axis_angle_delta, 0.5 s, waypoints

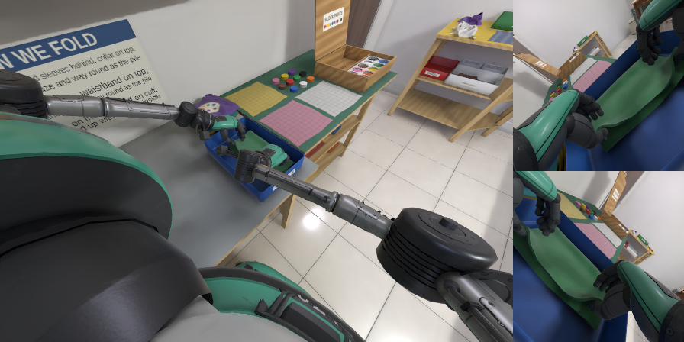R 441 215 48, 21 0 -98, 98 -1 21, 25, tips 15 27 125, 21 67 126, 4 66 125, -12 67 122, -28 69 109. L 491 396 48, 18 -12 -98, -84 49 -22, 25, tips 15 -27 124, 21 -67 125, 4 -67 125, -13 -67 121, -27 -69 109. Base. Head 32 49. Camera 110 41 528, 48 35 -80, 52 -85 -5

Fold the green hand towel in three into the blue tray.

right position: -3.0 0.9 0.4; rotation: 0.04 1.00 0.06 3.8; gripper: 2.5; thumb: 0.0 0.0 0.0; index: 0.0 0.0 0.0; middle: 0.0 0.0 0.0; ring: 0.0 0.0 0.0; little: 0.0 0.0 0.0
left position: -3.0 0.8 0.4; rotation: 0.49 0.86 -0.12 3.8; gripper: 2.4; thumb: 0.0 0.0 0.0; index: 0.0 0.0 0.0; middle: 0.0 0.0 0.0; ring: 0.0 0.0 0.0; little: 0.0 0.0 0.0
base: 0.0 0.0 0.0
